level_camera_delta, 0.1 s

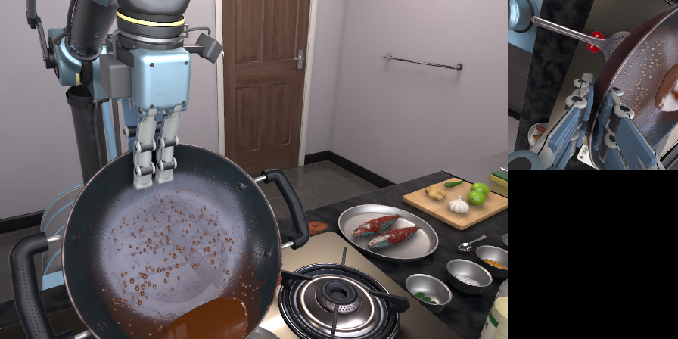R -127 185 406, -15 97 18, 59 24 -77, 8. Camera 582, 1 42 91, 100 -2 0

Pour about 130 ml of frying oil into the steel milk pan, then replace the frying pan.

R497503505496500496492
